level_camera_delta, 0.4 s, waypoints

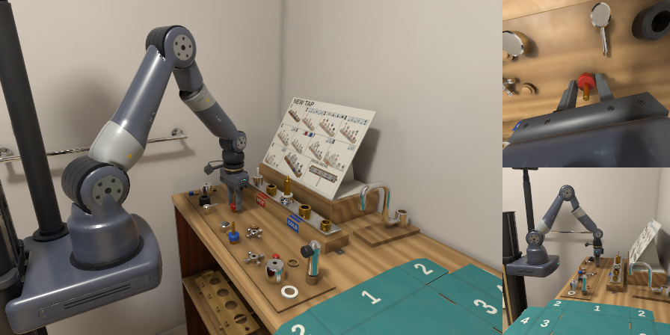R -59 475 959, 0 100 0, -58 0 81, 36. Base. Camera 510, 0 34 94, 100 1 0

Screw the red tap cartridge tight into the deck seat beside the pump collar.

R501493501500500500464 B500500500
